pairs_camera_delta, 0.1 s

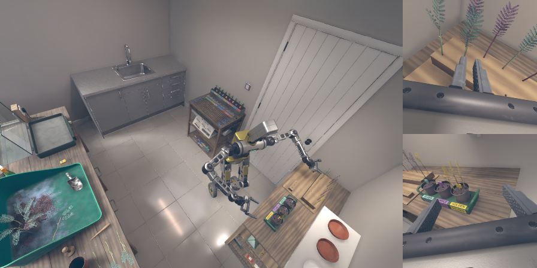R 424 586 1288, 87 49 3, -34 66 -66, 110. L 1211 389 1697, 77 63 12, -42 63 -65, 13. Base. Camera 1475, 11 -68 -73

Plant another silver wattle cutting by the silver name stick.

R: position x=+0 y=+0 z=+0 | L: position x=+30 y=+14 z=+8 rotation rx=+0.1 ry=-0.3 rz=-0.4 | base forward=+0 left=+0 turn_left=+0.0
